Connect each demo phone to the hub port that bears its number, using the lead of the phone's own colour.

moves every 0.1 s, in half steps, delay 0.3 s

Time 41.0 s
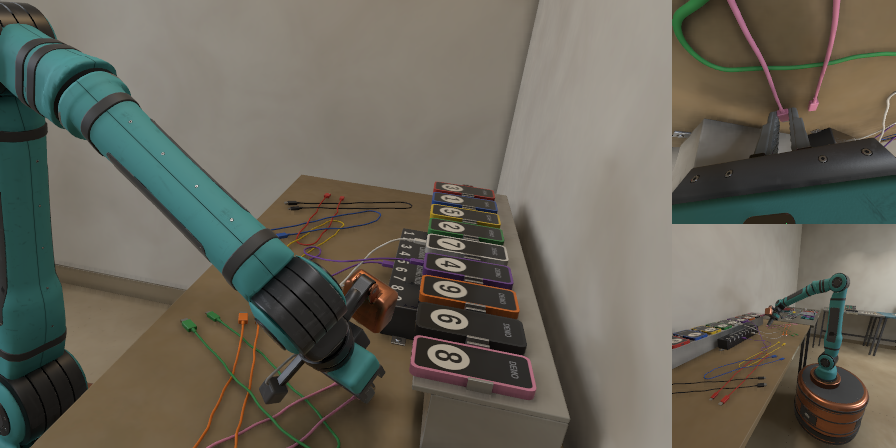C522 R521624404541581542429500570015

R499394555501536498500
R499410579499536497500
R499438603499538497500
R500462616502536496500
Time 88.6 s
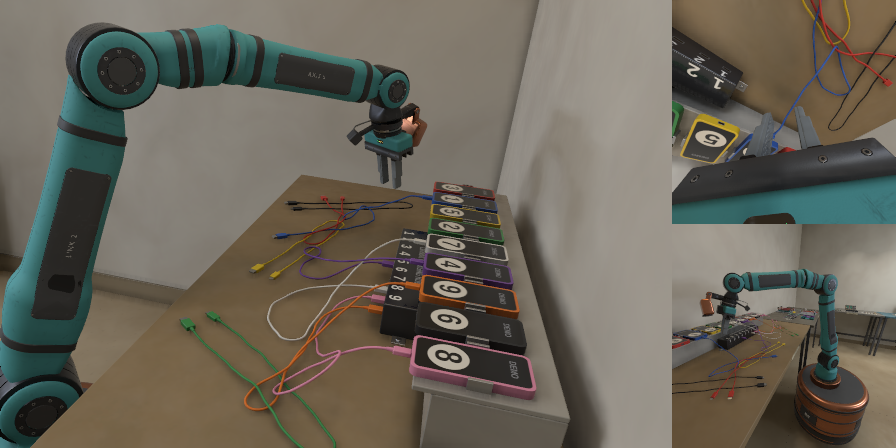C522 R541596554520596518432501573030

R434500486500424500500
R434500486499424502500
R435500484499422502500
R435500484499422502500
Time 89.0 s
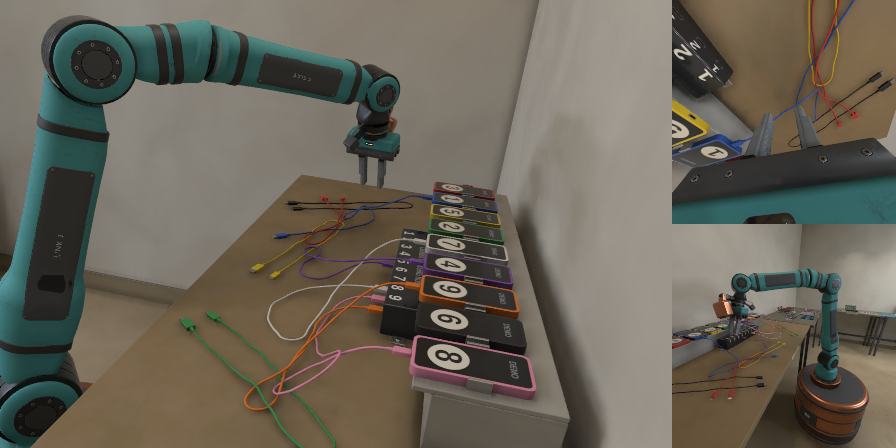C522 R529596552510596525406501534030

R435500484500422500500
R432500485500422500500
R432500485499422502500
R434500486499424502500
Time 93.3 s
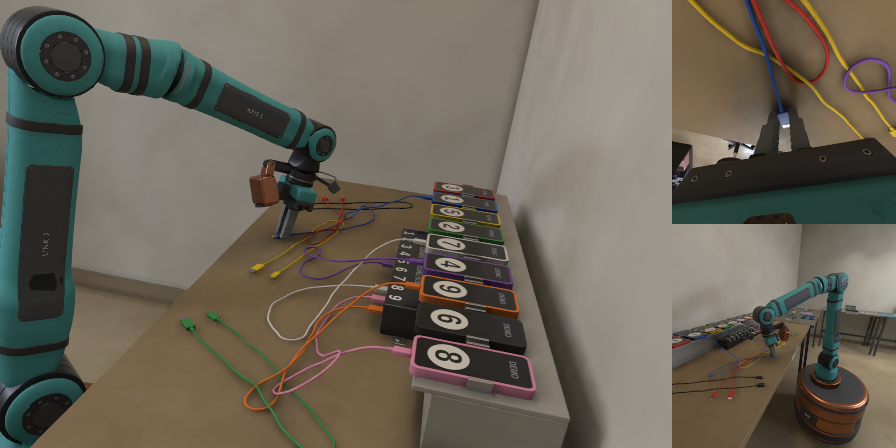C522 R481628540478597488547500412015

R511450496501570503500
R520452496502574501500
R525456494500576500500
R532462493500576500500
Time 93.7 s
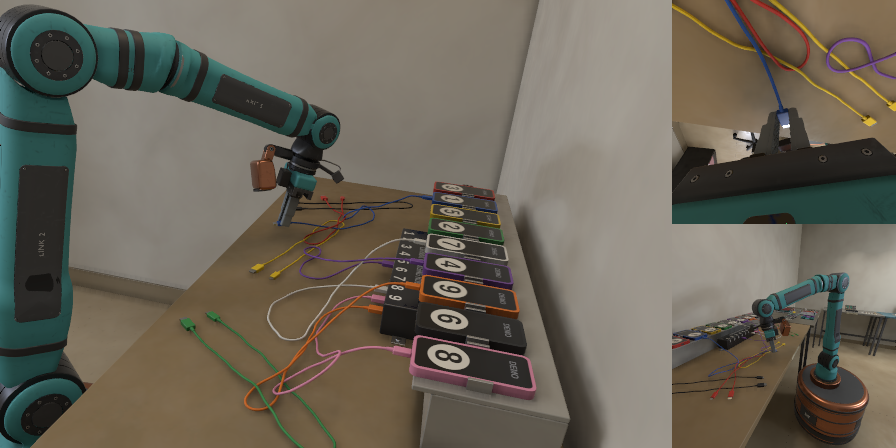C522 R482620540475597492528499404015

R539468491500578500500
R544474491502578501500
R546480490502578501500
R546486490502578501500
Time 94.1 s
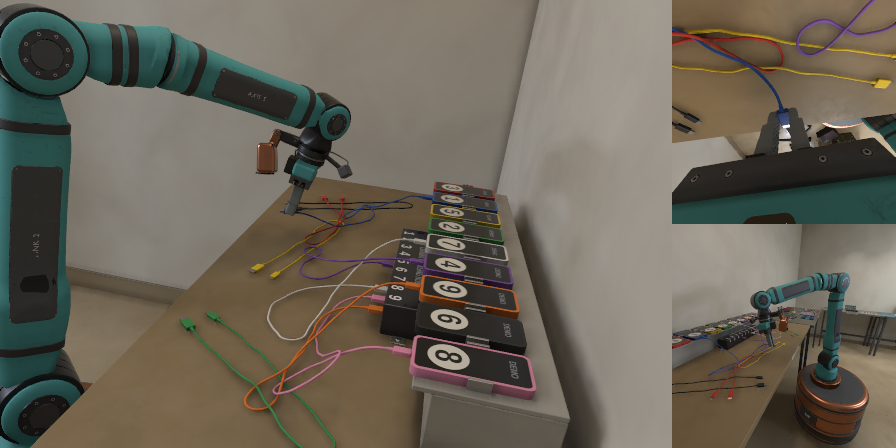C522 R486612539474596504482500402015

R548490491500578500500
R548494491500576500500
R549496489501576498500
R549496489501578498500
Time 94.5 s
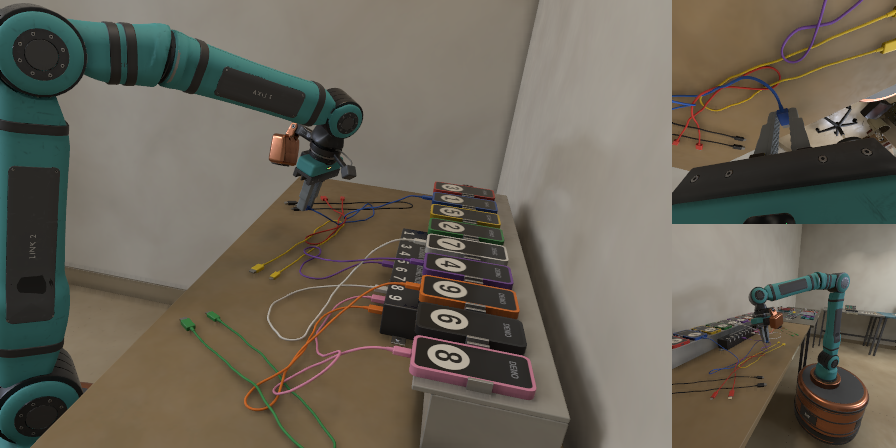C522 R494609538478596516439500420015

R549496489501578498500
R549496489501578498500
R549498489501576498500
R548496491501576498500
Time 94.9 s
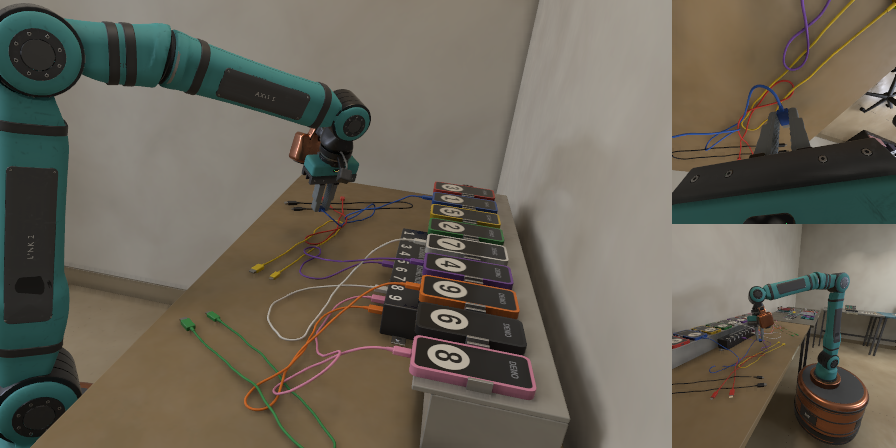C522 R503608537487596524410499456015

R548496491501578498500
R549498489501578498500
R549498489501578498500
R549500489501578498500
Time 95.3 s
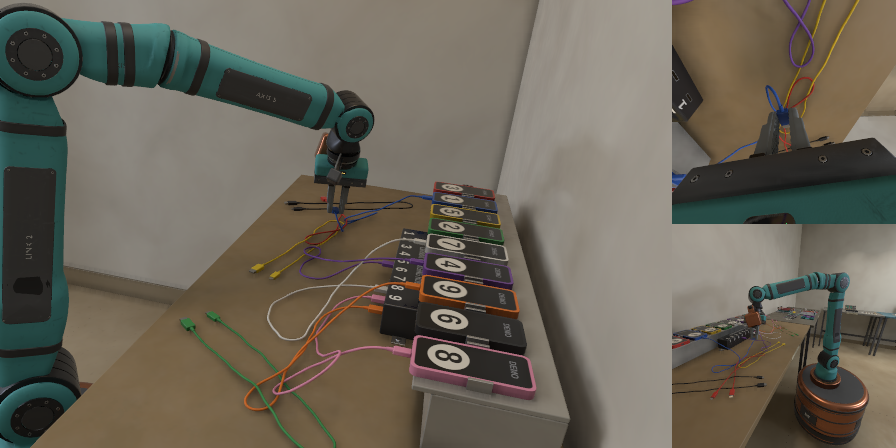C522 R511608536500596527400499502015

R549502489501578498500
R549504489501578498500
R548506491501576498500
R546508490501576498500
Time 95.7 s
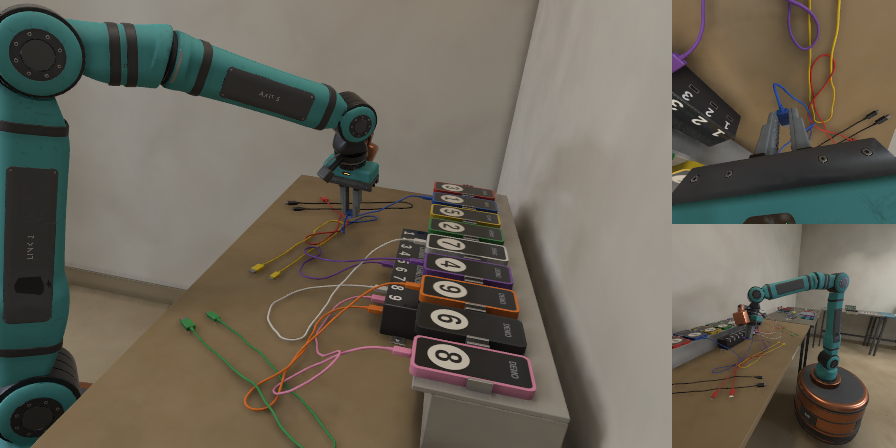C522 R520608534513596525412500547015

R546512490501578498500
R544520491499578497500
R539524491499576497500
R532528493499572497500
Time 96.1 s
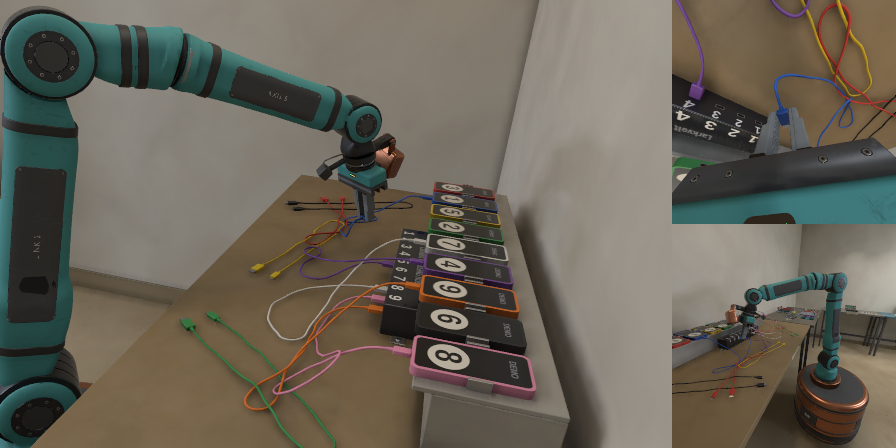C522 R529610533523596517442500582015

R527528493501568498500
R520528494501558498500
R513528495500548500500
R509528495498534499500
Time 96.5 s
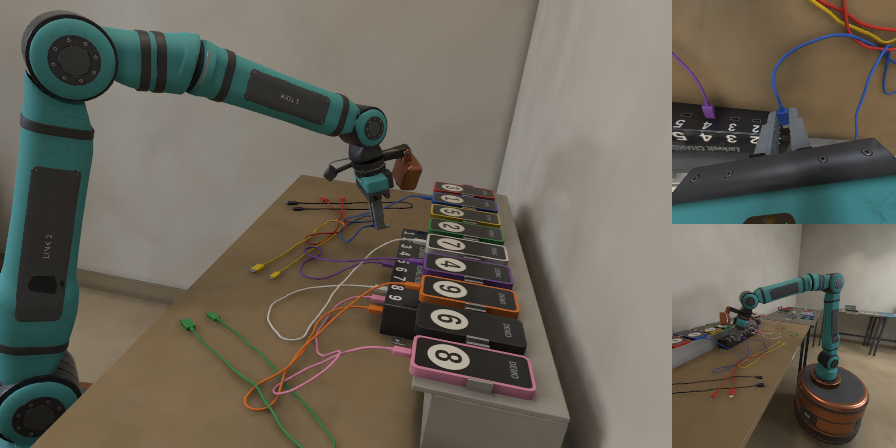C522 R536614532529596504485500599015

R509526495498522499500
R506518496
R502508496500506500500
hold
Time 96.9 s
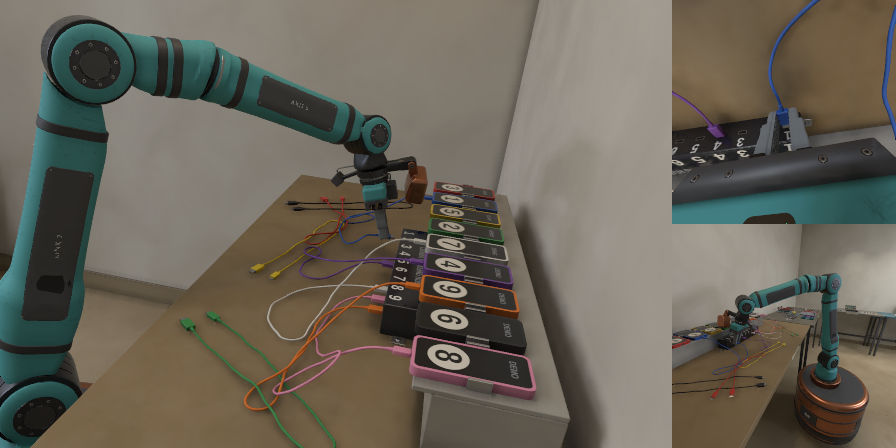C522 R540620531529596495516500599015

hold
hold
hold
R500498500
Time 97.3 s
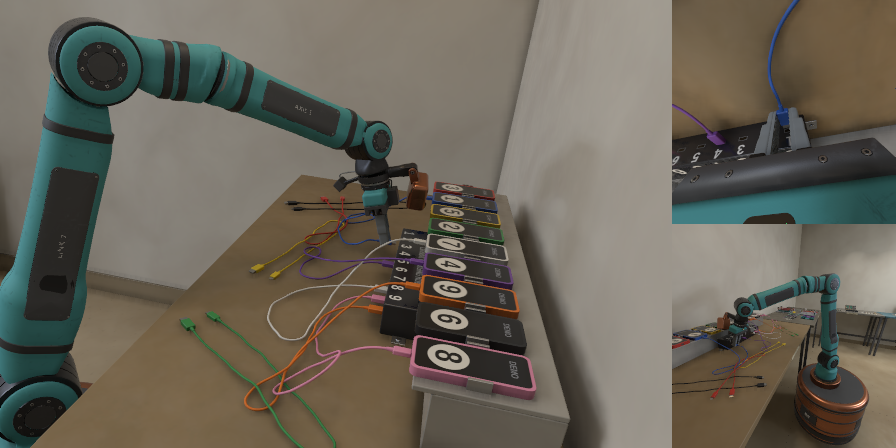C522 R540622531529596493521501598015

R503498499
R508498497502498501500
R511498496
R513498495
R513496495
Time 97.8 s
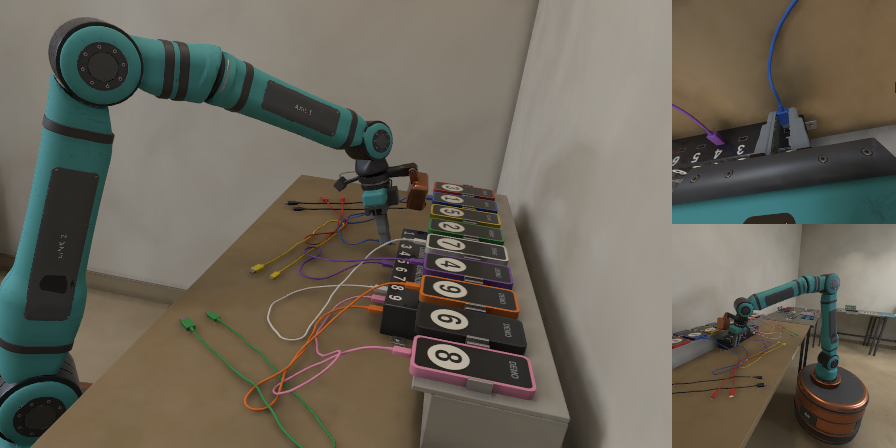C522 R541622531529596493521501598015

R513496495
R513498495
R513498495
R515498496
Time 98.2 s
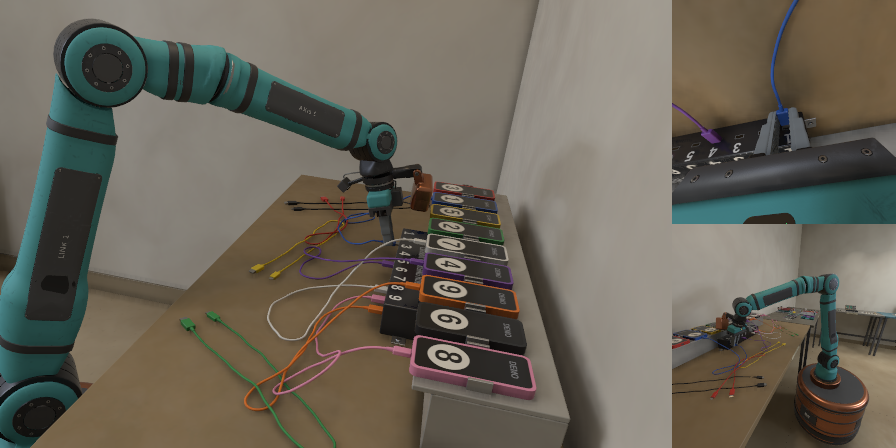C522 R543622530528596494520500598015

R518498495
hold
hold
hold
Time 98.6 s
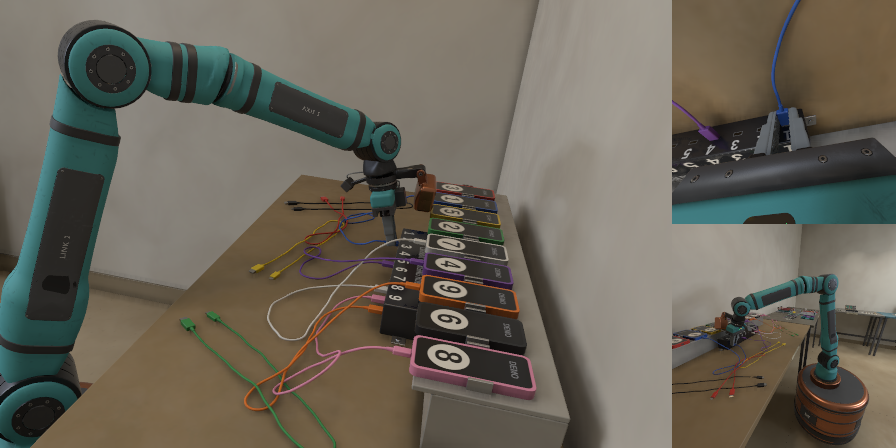C522 R545622530528596494520500598015

R505498498
R501498498500500496510
R498498499
hold
hold
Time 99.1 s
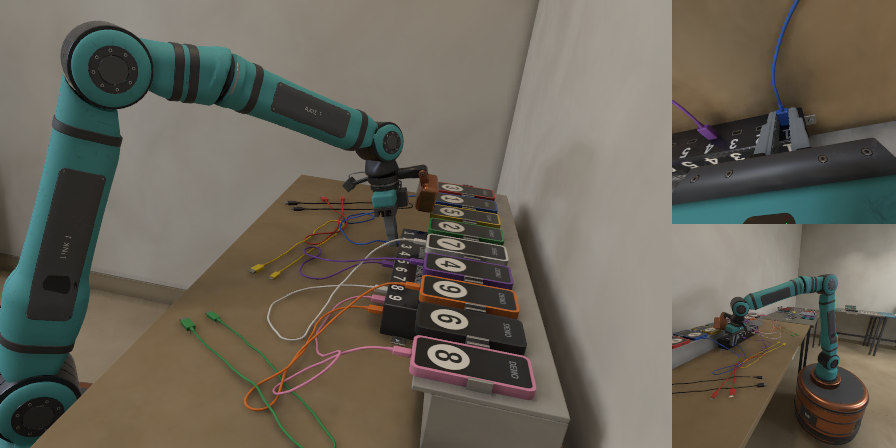C522 R545622530527596494521500598015

R496492498
R496480498501498498500
R494460499500494500500
R487436505500480500500
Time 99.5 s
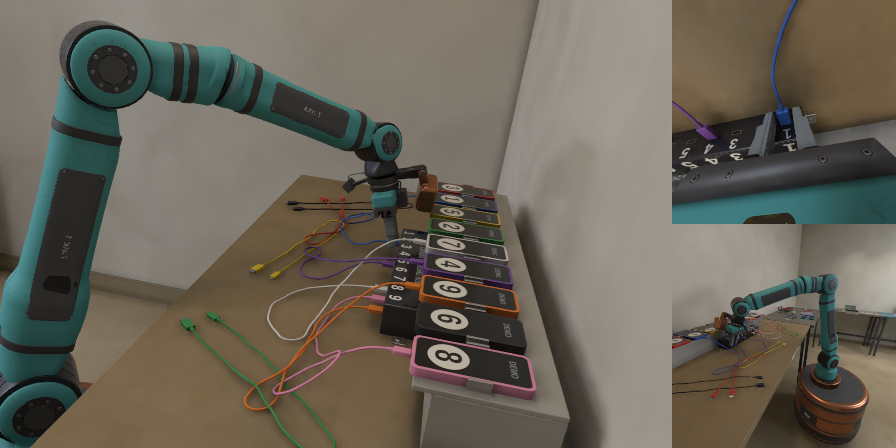C522 R545622530528596494521500598025

R480418515500462500505
R467412538500444500500
R459418562500432500500
R450442587501426503500
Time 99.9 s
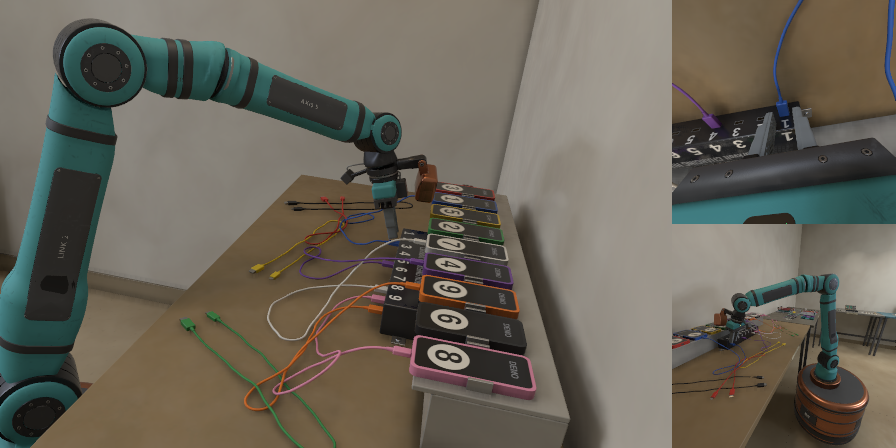C522 R544616531529596496514500599028

R447462603501424503500
R445482611501424503500
R445492616502422501500
R445496616502422501500
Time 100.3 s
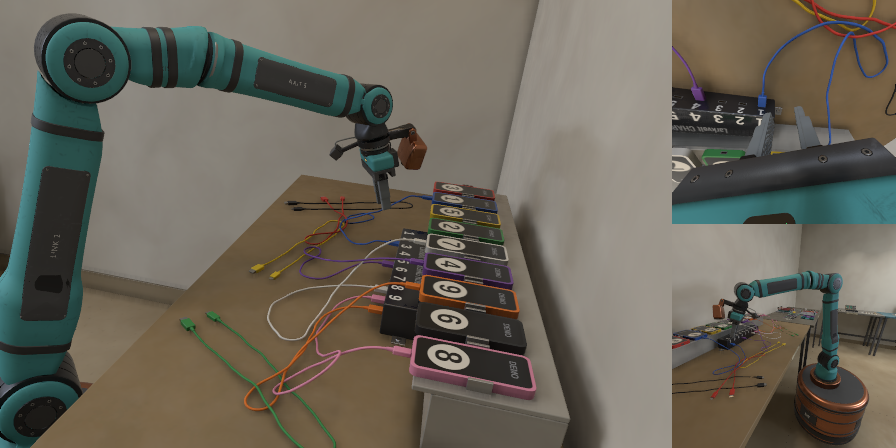C522 R537603542528596507474500597030

R445498616502422501500
R445498618501424503500
R445498618499424502500
R445498616499422502500
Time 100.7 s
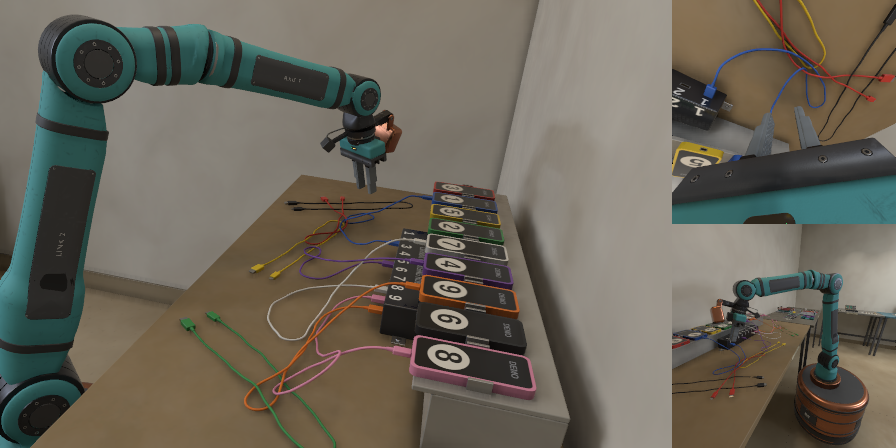C522 R528602562521596518433500574030

R445500616499422502500
R445504616501422503500
R446508614501424503500
R450520605502428501500
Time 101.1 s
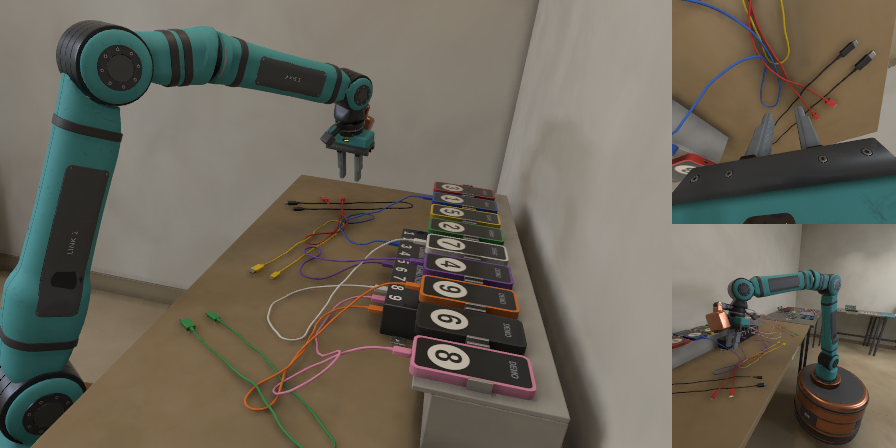C522 R518602582510596524407501537030

R457534590500434500500
R469548563500444500500
R481554537499454502500
R491552516501468503500
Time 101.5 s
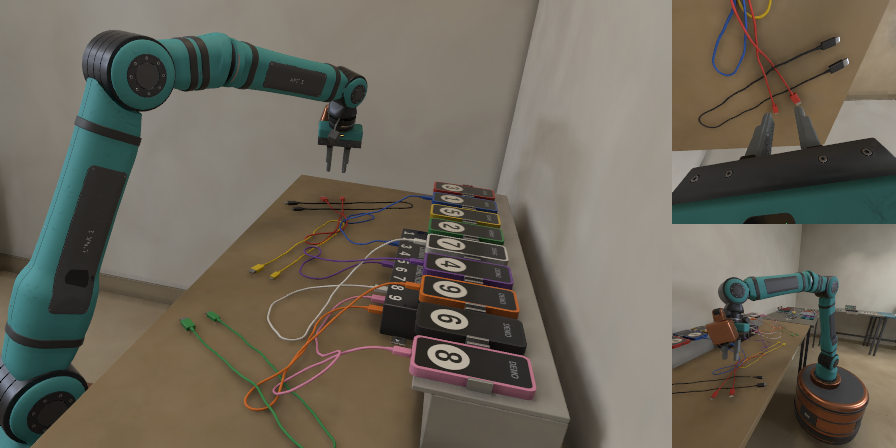C522 R509604601498597526400500492030

R496540505502478501500
R496524498
R498508499500496500500
hold
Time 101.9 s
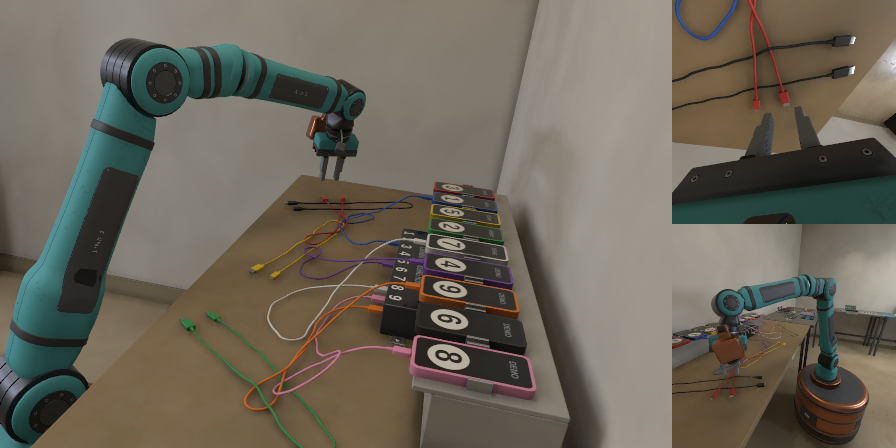C522 R506613608491597524406500466030

hold
hold
R496514500498502499500
R494532504495504498500
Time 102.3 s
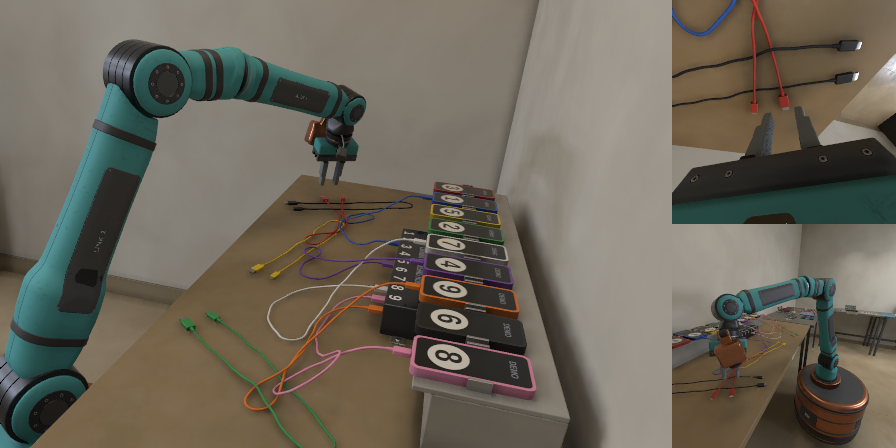C522 R506616608490597524407500463030

R492550507493504497500
R491556509491504496500
R492550507
R493538506
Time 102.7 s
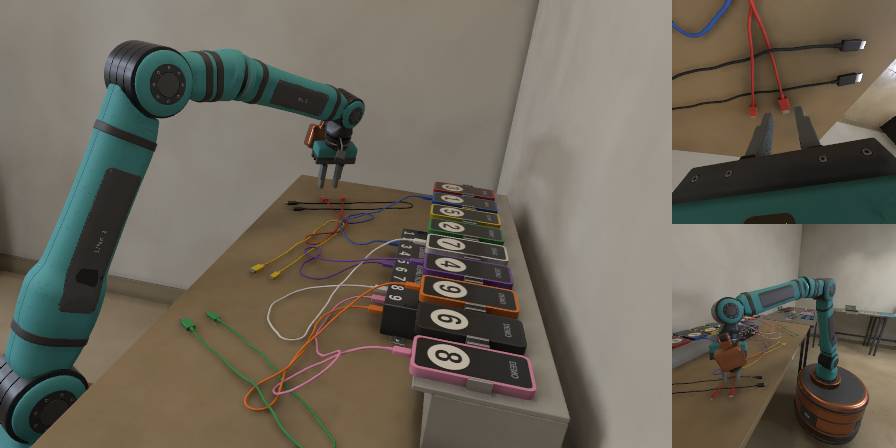C522 R506619609491597522406500465030

R495522502
hold
R498500499
R499496497501500498470
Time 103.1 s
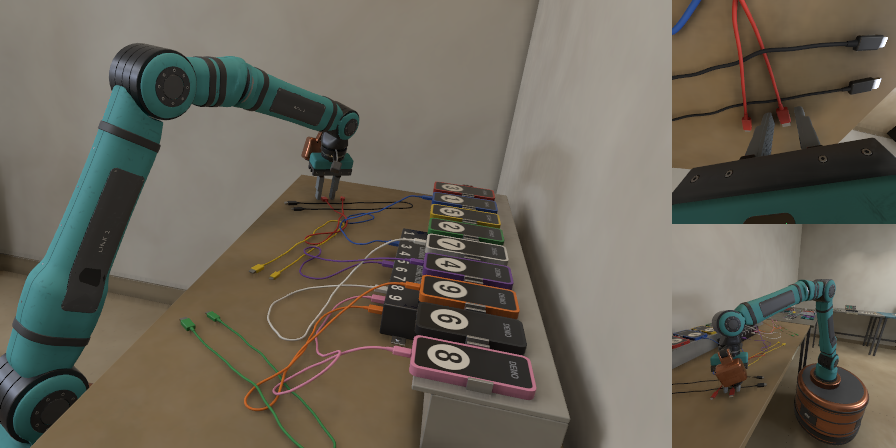C522 R505628610493598519406500466030

hold
hold
hold
hold
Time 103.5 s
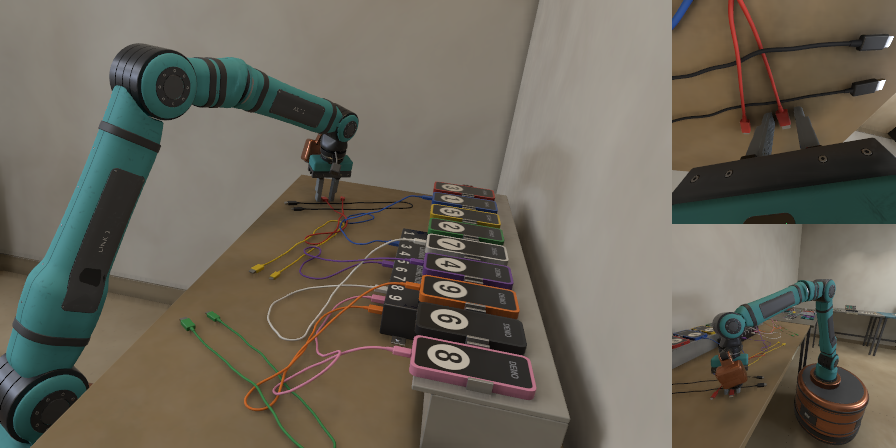C522 R505629611493598519406500466018

hold
R498478499500502500500
R499458497500506500500
R500430496502518501500
R501410487502532501500
R508396464502548501500
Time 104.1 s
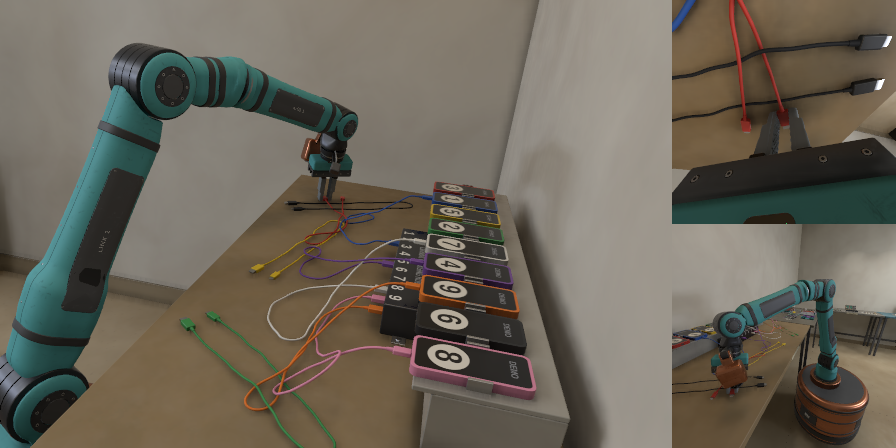C522 R505627611494598519406500467015

R514398436502558501500
R523420405503564499500
R529446383503568499500
R533474370501570498500
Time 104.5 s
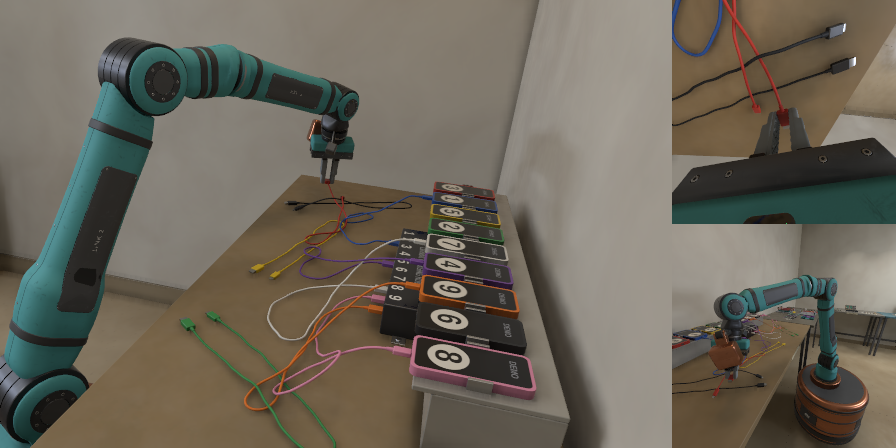C522 R506613607497598521401500487015

R535488364501570498500
R534496362501568498500
R534496362501568498500
R534498362501570498500
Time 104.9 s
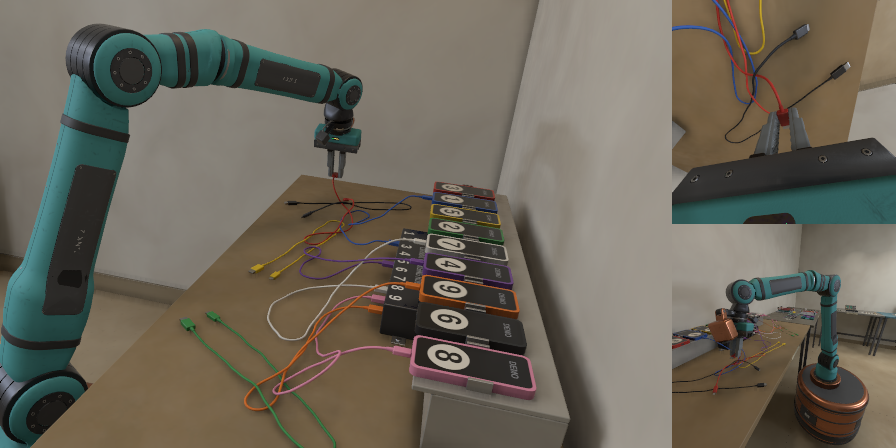C522 R511604588506597522404500528015

R535498360501570498500
R535498360499570497500
R536498358499570497500
R535496360499570497500
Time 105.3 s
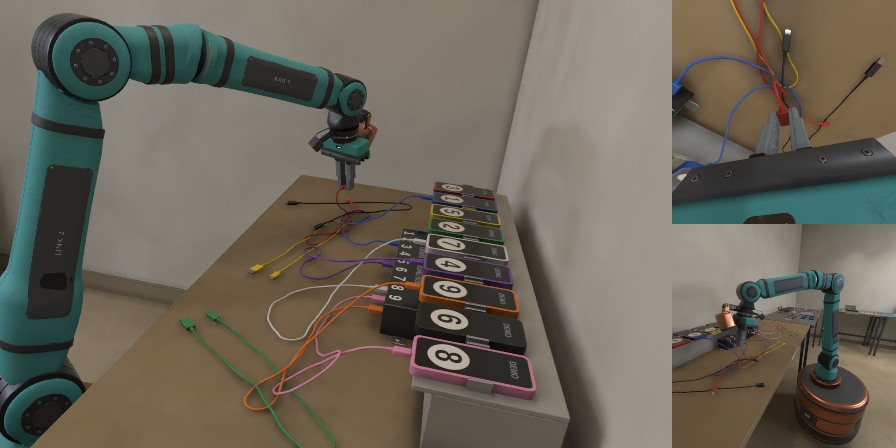C522 R518604564515597519423499564015

R536500358499570497500
R537506361499570497500
R539518366498570499500
R539540384498566499500
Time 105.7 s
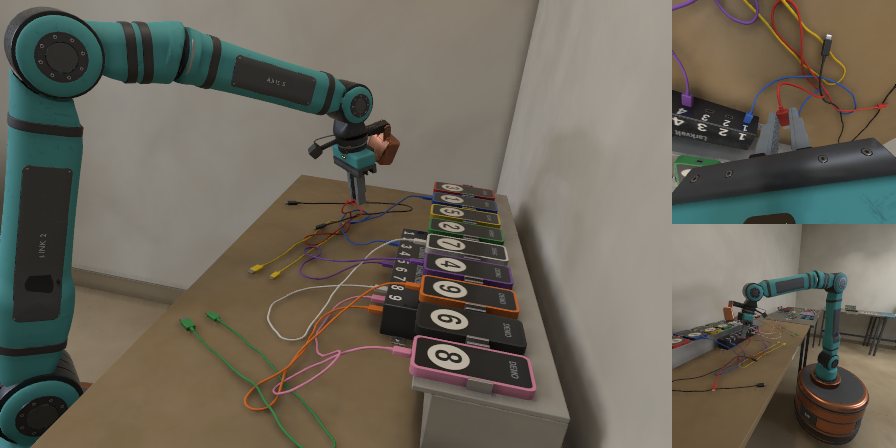C522 R524604540522597512457499590015

R538558407498560499500
R532570440499550497500
R524568467499538497500
R517558486498526499500
